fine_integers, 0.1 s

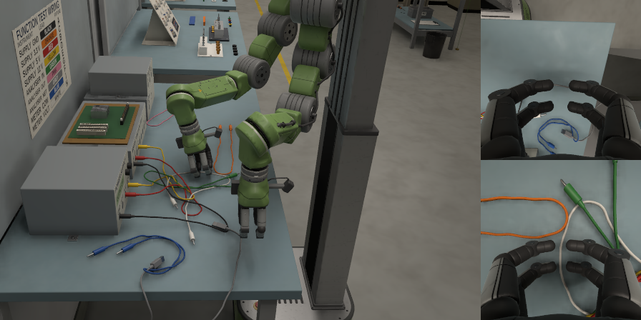R 357 145 4, -30 2 -95, 5 100 0, 14, tips 18 -15 131, 18 15 130, -18 15 130, -18 -15 130. L 249 545 87, 0 -1 -100, 0 100 -1, 21, tips 18 18 131, 18 -18 131, -18 -18 131, -18 18 131. Base. Camera 354 1445 781, -7 -87 -49, -100 5 5
35695,14495,350,-712,-28360,-111,1395,1842,-1487,13068,1842,1507,13041,-1842,1489,12998,-1842,-1492,12998,24933,54473,8678,-72,31399,-135,2067,1846,1836,13084,1842,-1831,13070,-1842,-1825,13055,-1842,1835,13061,0,0,0

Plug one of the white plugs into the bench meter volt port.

35696,14447,3,-715,-28387,-136,1372,1842,-1452,13066,1842,1529,13053,-1842,1529,13053,-1842,-1530,13055,24918,54467,8677,-72,31400,-133,2082,1846,1830,13084,1842,-1866,13098,-1842,-1886,13109,-1842,1862,13112,-13,-1,-2
